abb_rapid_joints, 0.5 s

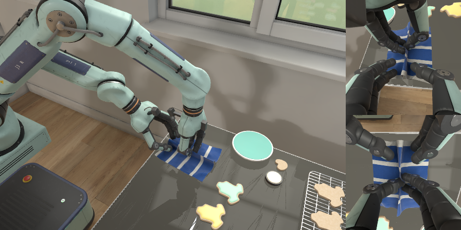R joints 49 27 -9 89 -23 55 -62, 377 -728 782, 1 0 -100, 100 -7 1, 0, tips 0 -11 176, 15 4 178, -15 5 178. L joints -65 94 15 34 -42 36 77, 373 -652 791, 22 -64 -74, -98 -11 -19, 34, tips 0 29 176, 15 -28 178, -15 -27 178. Torso joints 401. Camera -182 -967 1475, 66 36 -66, 49 -87 0
T_ROB_R: MoveAbsJ [48.8,27.3,-9.2,88.8,-23.3,55.2,-62.4], vmax, fine, tool0;
T_ROB_R: g_MoveTo 0.0;
T_ROB_R: Set_thumb [0.0,-10.5,175.9];
T_ROB_R: Set_index [15.2,4.3,177.9];
T_ROB_R: Set_middle [-15.2,4.7,178.0];
T_ROB_L: MoveAbsJ [-64.6,94.1,15.0,34.5,-42.0,35.5,76.6], vmax, fine, tool0;
T_ROB_L: g_MoveTo 34.2;
T_ROB_L: Set_thumb [0.0,29.2,176.4];
T_ROB_L: Set_index [15.2,-27.9,178.3];
T_ROB_L: Set_middle [-15.2,-27.0,178.5];
Set_torso [401.4];

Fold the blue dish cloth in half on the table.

T_ROB_R: MoveAbsJ [48.9,27.5,-9.2,88.8,-23.2,55.1,-62.4], vmax, fine, tool0;
T_ROB_R: Set_thumb [0.0,9.9,165.7];
T_ROB_R: Set_index [15.2,-12.6,169.4];
T_ROB_R: Set_middle [-15.2,-12.6,169.5];
T_ROB_L: MoveAbsJ [-69.2,92.8,6.2,37.9,-44.3,32.0,89.4], vmax, fine, tool0;
T_ROB_L: g_MoveTo 15.0;
T_ROB_L: Set_thumb [0.0,19.7,176.9];
T_ROB_L: Set_index [15.2,-17.5,178.3];
T_ROB_L: Set_middle [-15.2,-15.5,178.5];
